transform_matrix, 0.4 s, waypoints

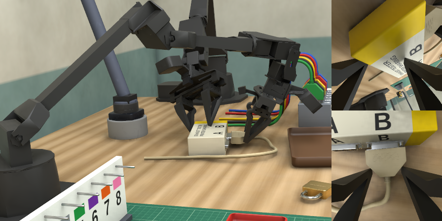R 325 -39 872, -40 -13 -91, -28 96 -1, 45. L 218 -56 898, 22 -56 -80, 88 -24 41, 53. Camera 641 -1091 1160, -43 88 -20, 90 42 -7
right matrix: -0.872 -0.281 -0.401 0.325 -0.249 0.960 -0.130 -0.039 0.421 -0.013 -0.907 0.872; gripper: 0.045
left matrix: 0.418 0.882 0.217 0.218 0.791 -0.236 -0.564 -0.056 -0.447 0.408 -0.797 0.898; gripper: 0.053

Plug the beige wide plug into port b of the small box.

right matrix: -0.874 -0.275 -0.401 0.324 -0.244 0.961 -0.128 -0.039 0.420 -0.014 -0.907 0.871; gripper: 0.044
left matrix: 0.421 0.880 0.219 0.218 0.788 -0.236 -0.568 -0.056 -0.449 0.412 -0.793 0.898; gripper: 0.052
